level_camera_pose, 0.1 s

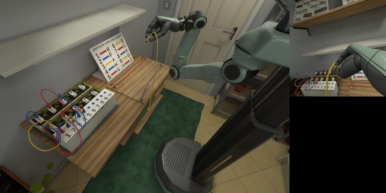R 54 307 730, -64 58 -50, -74 -28 61, 1, tips 20 42 149, 21 71 151, 8 54 77, -13 51 69. Base. Camera 1613, 6 72 69, 100 -9 0
R513577433436558450426472561001t500500500i500500500m500500500r500500500 B500500500

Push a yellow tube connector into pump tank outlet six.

R509577420440555442422474557000t501508498i501493498
